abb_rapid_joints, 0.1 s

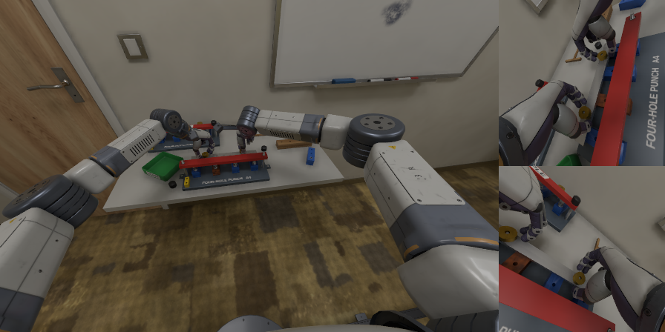R joints 90 20 -99 72 60 -61 62, 715 -77 55, 0 0 -100, 100 0 0, 35, tips 15 22 124, 24 71 125, 7 72 125, -10 40 66, -22 40 59. L joints 75 22 -69 61 78 -60 -12, 716 83 55, 0 1 -100, -69 72 1, 34, tips 15 -22 124, 23 -71 125, 7 -71 125, -10 -40 66, -21 -40 59. Torso joints 557. Base. Head -9 44. Camera 131 -13 517, 72 -12 -69, -16 -99 0
T_ROB_R: MoveAbsJ [89.8,20.4,-99.0,71.6,60.1,-60.5,62.3], vmax, fine, tool0;
T_ROB_R: g_MoveTo 34.5;
T_ROB_R: Set_thumb [15.5,21.9,124.1];
T_ROB_R: Set_index [23.8,71.2,125.1];
T_ROB_R: Set_middle [6.6,71.7,124.7];
T_ROB_R: Set_ring [-9.9,40.0,66.2];
T_ROB_R: Set_little [-21.7,39.6,59.1];
T_ROB_L: MoveAbsJ [75.0,22.1,-69.4,60.9,77.7,-59.8,-12.5], vmax, fine, tool0;
T_ROB_L: g_MoveTo 34.3;
T_ROB_L: Set_thumb [15.0,-22.0,124.1];
T_ROB_L: Set_index [23.4,-71.3,125.0];
T_ROB_L: Set_middle [6.6,-71.2,124.7];
T_ROB_L: Set_ring [-10.0,-40.1,66.3];
T_ROB_L: Set_little [-21.2,-39.8,58.8];
Set_torso [557.0];
Set_base [0.0,0.0,0.0];
Set_head [-9.2,43.6];

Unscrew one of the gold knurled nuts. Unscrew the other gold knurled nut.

T_ROB_R: MoveAbsJ [90.4,14.5,-100.3,67.4,57.1,-73.2,82.9], vmax, fine, tool0;
T_ROB_R: g_MoveTo 26.7;
T_ROB_R: Set_thumb [15.5,25.9,124.1];
T_ROB_R: Set_index [23.8,67.2,125.1];
T_ROB_R: Set_middle [6.6,67.7,124.7];
T_ROB_R: Set_little [-20.9,38.9,59.7];
T_ROB_L: MoveAbsJ [76.0,16.5,-64.8,46.2,91.0,-68.3,-45.9], vmax, fine, tool0;
T_ROB_L: g_MoveTo 26.4;
T_ROB_L: Set_thumb [15.0,-26.0,124.1];
T_ROB_L: Set_index [23.4,-67.3,125.0];
T_ROB_L: Set_middle [6.6,-67.2,124.7];
T_ROB_L: Set_ring [-10.0,-40.5,65.5];
T_ROB_L: Set_little [-21.3,-38.8,59.8];
Set_torso [555.8];
